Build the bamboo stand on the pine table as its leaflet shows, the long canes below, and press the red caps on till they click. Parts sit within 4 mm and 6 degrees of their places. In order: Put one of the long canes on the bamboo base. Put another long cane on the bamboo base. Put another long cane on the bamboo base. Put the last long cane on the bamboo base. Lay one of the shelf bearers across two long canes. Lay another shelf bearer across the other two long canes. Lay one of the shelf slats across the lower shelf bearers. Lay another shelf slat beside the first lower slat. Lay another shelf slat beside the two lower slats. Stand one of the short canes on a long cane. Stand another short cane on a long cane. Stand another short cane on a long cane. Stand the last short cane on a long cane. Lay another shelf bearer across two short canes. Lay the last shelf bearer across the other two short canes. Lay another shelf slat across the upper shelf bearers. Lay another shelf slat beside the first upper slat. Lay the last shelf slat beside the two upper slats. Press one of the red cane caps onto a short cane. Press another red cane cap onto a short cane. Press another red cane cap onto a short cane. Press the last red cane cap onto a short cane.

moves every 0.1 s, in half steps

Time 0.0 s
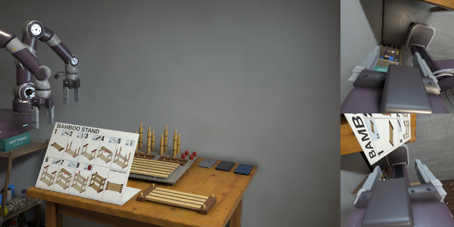C511 R361614699501600500465500406094e306515695 L362609824499600500465500406094e322510788

R498498499 L498498499
R498496499 L498494499
R499486497e500486500 L499484497e500486500
R499470497e502470501 L499470497e502470501
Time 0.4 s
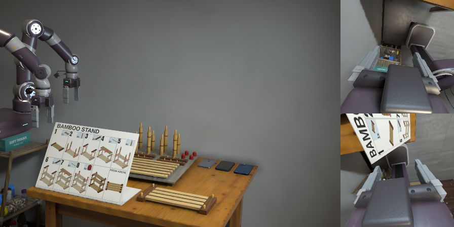C511 R362612699501600500465500406094e306514694 L362607824499600500465500406094e322509787

R498458499e500458500 L498458499e500458500
R498450499e496456500 L498450499e497458497
R498448499e494456500 L498448499e495458496
R499456497e498460499 L499454497e498460499
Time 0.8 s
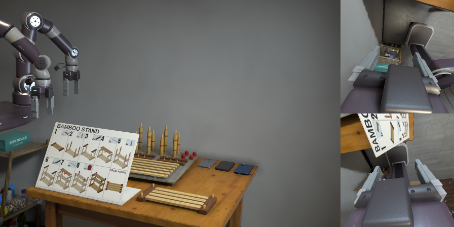C511 R361601699501600500465500406094e305504694 L362596824499600500465500406094e321500787

R499460497e500460500 L499458497e500460500
R498460499e500460500 L498460499e502460501
R498460499e500460500 L498460499e502460501
R500460500e502460501 L498460499e502460501
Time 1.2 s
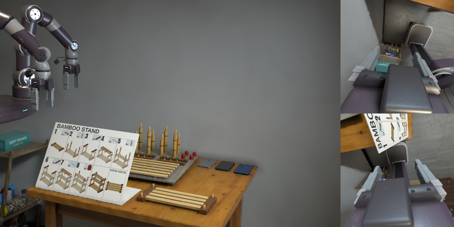C511 R361594699501600500465500406094e305496694 L362589824499600500465500406094e321491787

R498458499e500460500 L499458497e500460500
R499460497e500460500 L499458497e500460500
R499458497e500460500 L498458499e500460500
R498460499e500460500 L498460499e502460501
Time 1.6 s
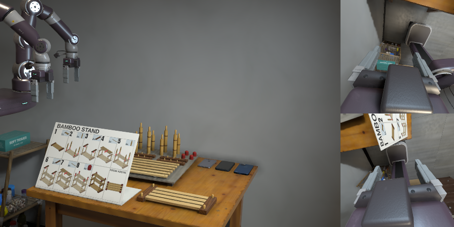C511 R362584699501600500465500406094e305487694 L362579824499600500465500406094e321482787

R498468499e504462500 L498468499e505460504
R498482499e508472501 L499482497e507470505
hold
hold
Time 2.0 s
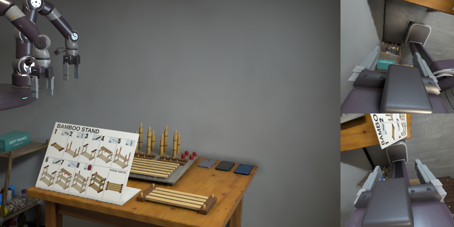C511 R361581699501600500465500406094e306481695 L362576824499600500465499406094e322476788

R499498497 L498496499
hold
hold
B500499501
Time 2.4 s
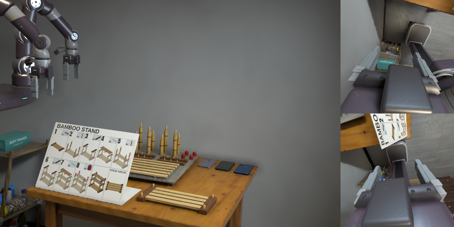C511 R361581699501600500465500406094e306481695 L362576824499600500465500406094e322476788

B501495504
B502490509
B504485514
B505480518
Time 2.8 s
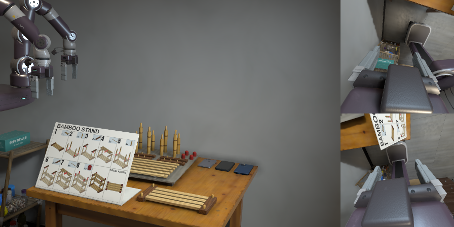C511 R362581697501600499468500405094e307481691 L359576822499600500468499405094e320476784

B506474522
B507469527
B509465532
B510460535
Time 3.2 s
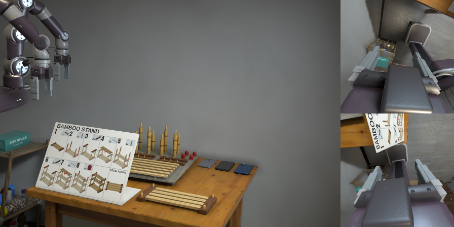C511 R364581691501600500475500403094e310481680 L351576815499600500475499403094e315476774

B511456539
B512452543
B513448547
B515444550
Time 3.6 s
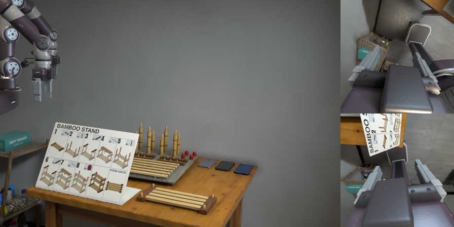C511 R369581679501600500490500401094e316481662 L338576800499600500490499401094e309476757

B516441552
B517438555
B517436557
B518434559
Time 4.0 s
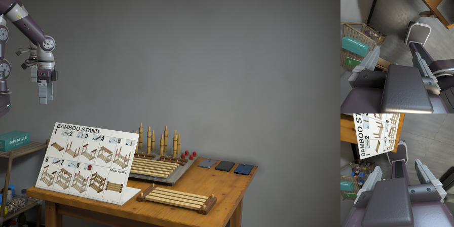C511 R377581665501600500507500400094e327481641 L326576780499600499507499400094e305476733

B518432561
B519431562
B519430563
B520429564
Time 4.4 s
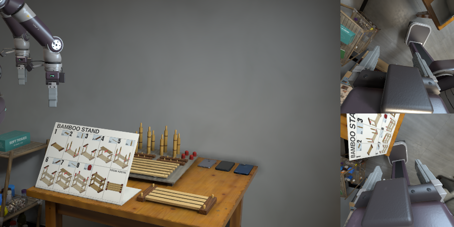C511 R388581653501600500525500403094e343481620 L317576756500600499526499403094e305476706

B520427565
B520428565
B520429564
B520429564
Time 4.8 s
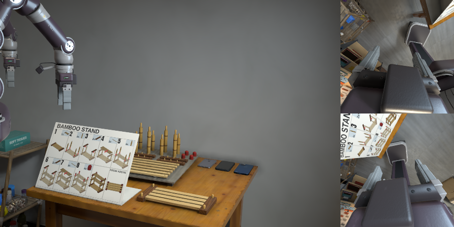C511 R400581644501600500542500409094e365481602 L312576733500600499542500409094e310476679

B519430563
B518432560
B518434559
B518436557
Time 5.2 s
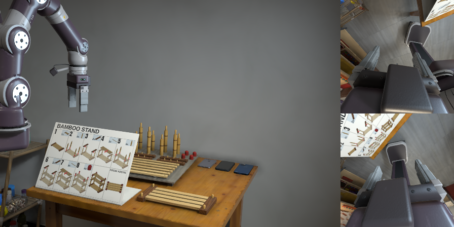C511 R417581635501600500559500420094e388481588 L313576704500600499560500420094e320476654

B516439554
B515442552
B515445550
B514448546
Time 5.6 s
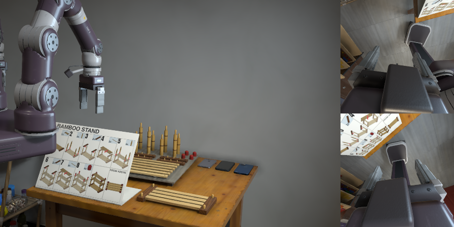C511 R430581631501600501571500430094e409481580 L317576684500600499571500430094e332476634

B512452542
B511457539
B510462535
B508466530
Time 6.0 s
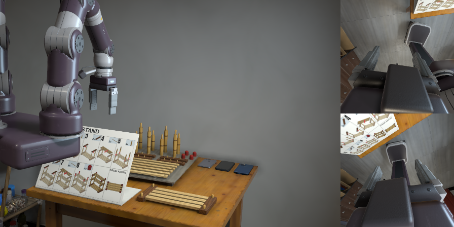C511 R440581630500600501579500438094e426481577 L322576669500600499579500438094e343476621

B507470526
B506475522
B504480518
B503486513
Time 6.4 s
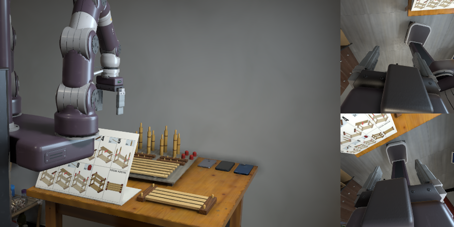C511 R446581630500600501582500443094e436481575 L325576661500600499582500443094e350476614

B502491508
hold
B500497503
B498494507
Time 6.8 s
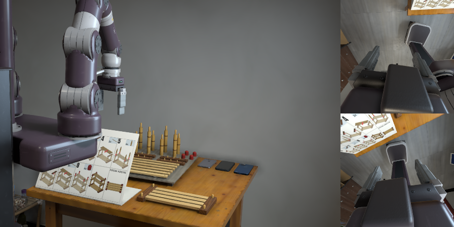C511 R446581630501600500583500445094e438481575 L325576660500600499583499445094e351476612

B497488512
B496483517
B494478522
B493473527
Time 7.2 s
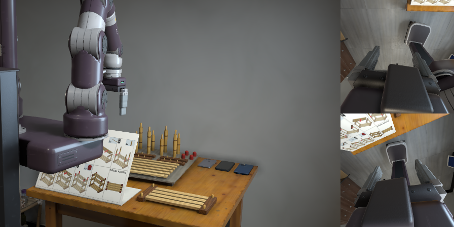C511 R448581628501600500586500448094e443481572 L325576652500600499586499449094e354476605

B492469532
B491464537
B490459542
B489455547
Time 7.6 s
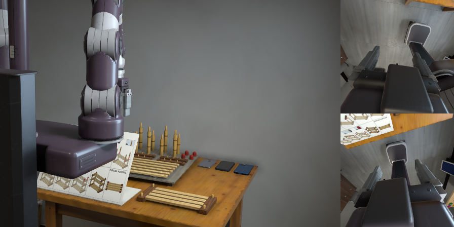C511 R452581622501600501592500460094e452481567 L327576630500600499592499460094e361476589

B489452550
B488447554
B487444557
B486440560
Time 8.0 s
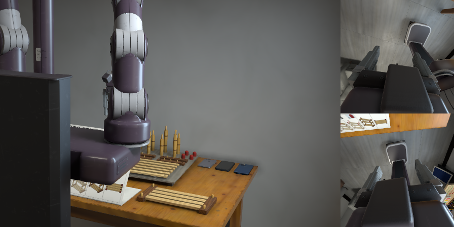C511 R459581615500600501597500476094e467481561 L334576602500600499597499476094e373476569

B486437563
B486435566
B486433568
B485430571
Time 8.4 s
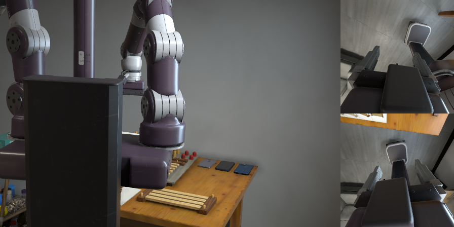C511 R468581608500600501600500496094e487481557 L349576570501600499600499496094e394476546

B485430572
B485429572
B484428573
B484427574
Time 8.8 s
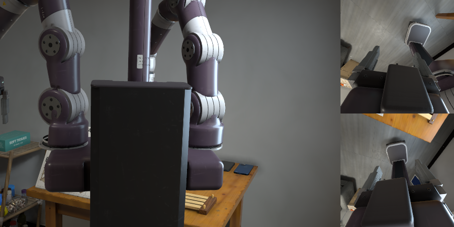C511 R479581603500600501599500515094e510481557 L369576543501600499599499515094e420476526

B485426575
B485428573
B485427574
B485428573
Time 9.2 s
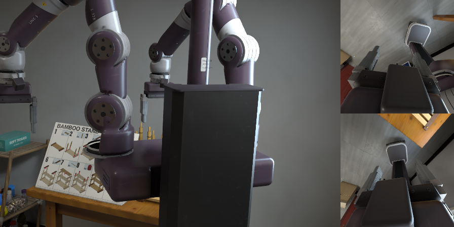C511 R493581600500600501592500539094e532481563 L402576515501600500592499539094e452476512

B485430571
B485432569
B486434567
B486437564
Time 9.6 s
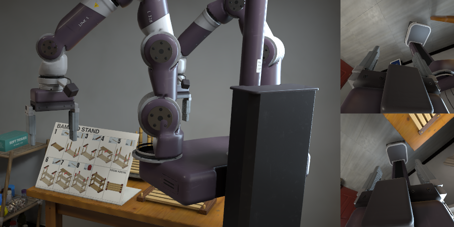C511 R506581601500600501582500557094e551481572 L434576499501600500582500557094e484476506

B487440561
B487443559
B488447555
B488450551
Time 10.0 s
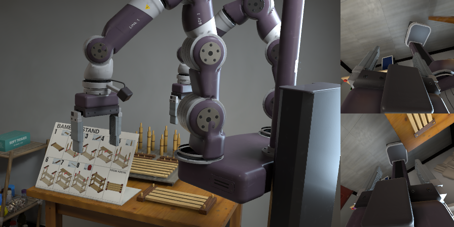C511 R515581603499600501571500571094e565481583 L462576490501600500571500571094e511476506

B489454547
B490458543
B491462538
B492467533
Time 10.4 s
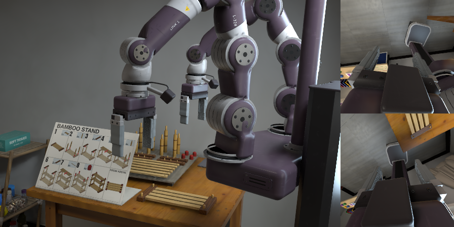C511 R522581606499600501561500579094e575481593 L484576488501600500561500579094e531476509

B493471529
B494476525
B495482519
B496487514
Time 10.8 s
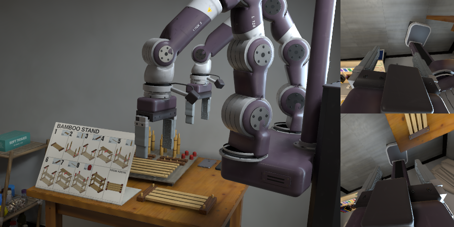C511 R526581608499600500556500583094e580481599 L495576487501600500556500583094e542476513

B497492509
hold
hold
hold
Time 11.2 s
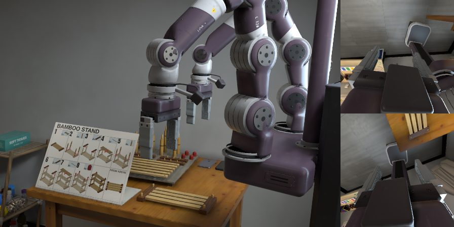C511 R526581608499600501555500584094e581481600 L497576487501600500555500584094e544476513

hold
hold
hold
hold
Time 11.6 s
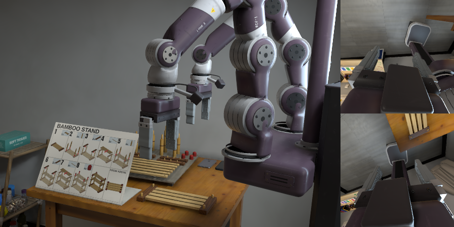C511 R526581608499600501555500584094e581481600 L497576487501600500555500584094e544476513

hold
hold
B500498501
B501493506
B501486513
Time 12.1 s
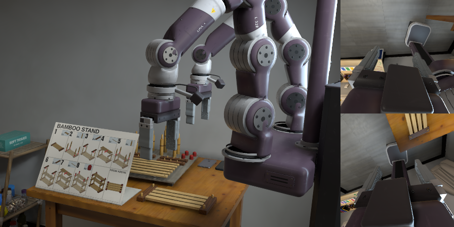C511 R526581608500600501555500584094e581481601 L497576486501600500555499584094e545476514

B502479519
B503472525
B504465532
B505458538
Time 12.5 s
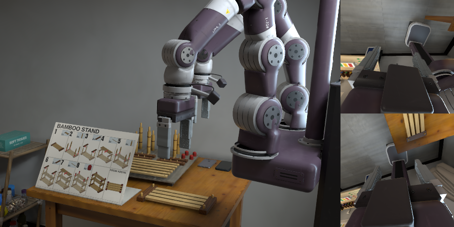C511 R527581614499600501548500588094e582481611 L508576490501600500548499588094e553476521

B506452542
B507447547
B508443552
B509438556
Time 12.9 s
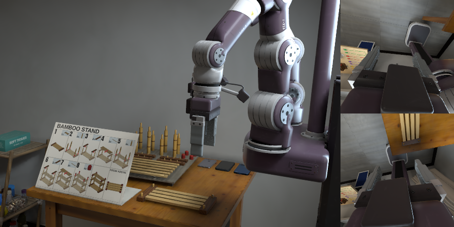C511 R528581625499600501535500594094e583481630 L526576500501600500535499594094e567476537

B510435558
B510433560
B510430563
B510429563
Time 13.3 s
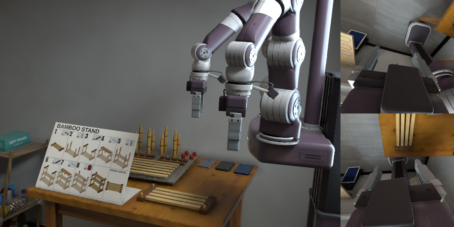C511 R526581639499600500518500598094e580481654 L548576516501600500518499598094e581476559

B511429564
B511429564
B510431563
B510433561
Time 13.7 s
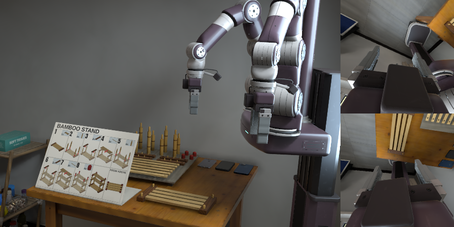C511 R522581654499600500498500600094e572481678 L567576537501600500498500600094e591476586

B510435558
B509438555
B508443552
B507448547
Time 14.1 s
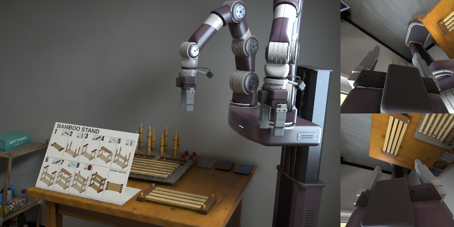C511 R516581666499600500481500598094e561481698 L580576559501600500481500598094e595476610

B506453542
B505458537
B504465532
B503471526
